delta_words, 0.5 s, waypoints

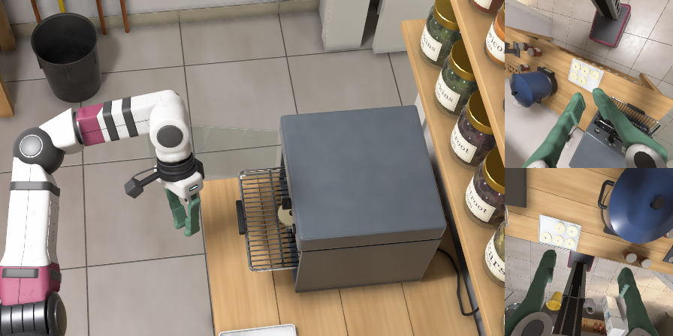R 154 1370 351, 0 100 0, 13 0 -99, 100. L -90 1374 682, 11 91 -41, -63 38 67, 15. Camera 1788, 2 86 50, 100 -2 0

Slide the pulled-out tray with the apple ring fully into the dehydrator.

R right 0 tipaway 0 L right 33 down 69 away 41 tipnear 11 ccw 18 tipright 5 close 15
